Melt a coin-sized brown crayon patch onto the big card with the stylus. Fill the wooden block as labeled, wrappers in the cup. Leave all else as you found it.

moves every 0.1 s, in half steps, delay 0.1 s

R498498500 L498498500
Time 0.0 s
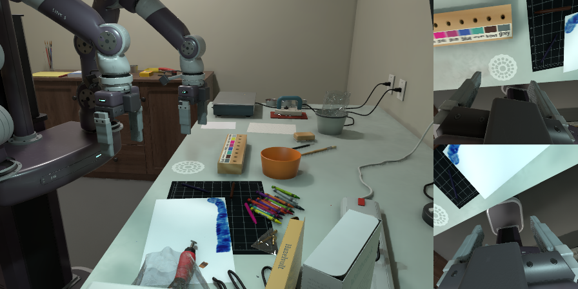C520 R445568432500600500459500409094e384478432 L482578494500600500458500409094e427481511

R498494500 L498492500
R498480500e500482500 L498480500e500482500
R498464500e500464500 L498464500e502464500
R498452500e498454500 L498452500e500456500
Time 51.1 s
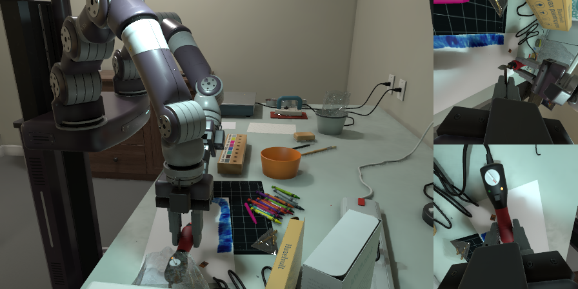C520 R484598384500600500401500515028e451492422 L489584413490571430490430430007e462506504

hold
hold
hold
hold
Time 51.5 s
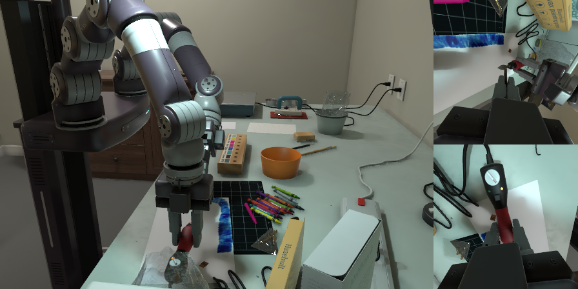C520 R484598384500600500401500515028e451492422 L489584413490571430490430430007e462506504

hold
hold
hold
hold
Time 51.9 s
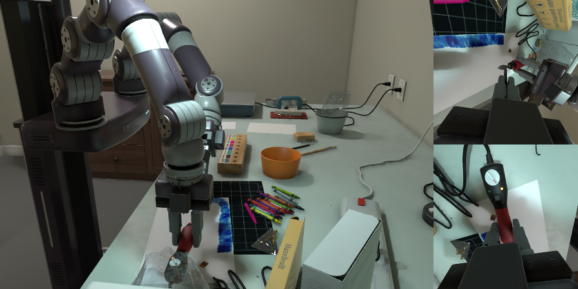C520 R484598384500600500401500515028e451492422 L489584413490571430490430430007e462506504

hold
hold
hold
hold
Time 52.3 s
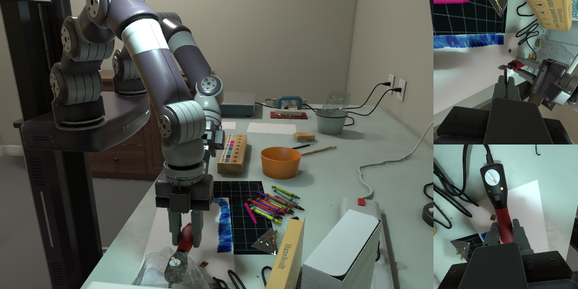C520 R484598384500600500401500515028e451492422 L489584413490571430490430430007e462506504

hold
hold
hold
hold
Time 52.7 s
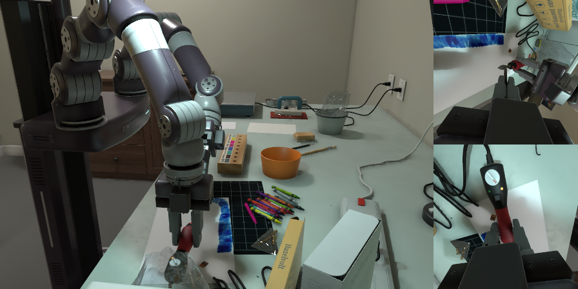C520 R484598384500600500401500515028e451492422 L489584413490571430490430430007e462506504

hold
hold
hold
hold
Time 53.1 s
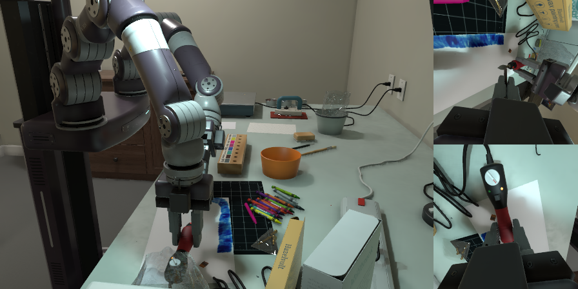C520 R484598384500600500401500515028e451492422 L489584413490571430490430430007e462506504

hold
hold
hold
hold
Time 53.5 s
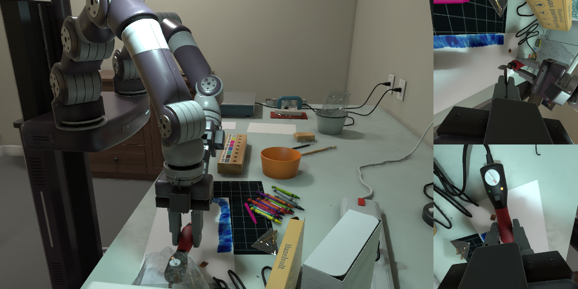C520 R484598384500600500401500515028e451492422 L489584413490571430490430430007e462506504

hold
hold
hold
hold
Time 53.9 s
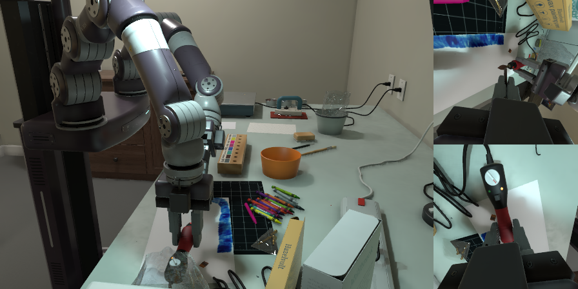C520 R484598384500600500401500515028e451492422 L489584413490571430490430430007e462506504

hold
hold
hold
hold
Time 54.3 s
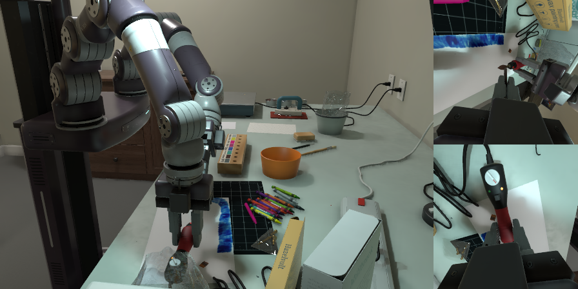C520 R484598384500600500401500515028e451492422 L489584413490571430490430430007e462506504

hold
hold
hold
hold
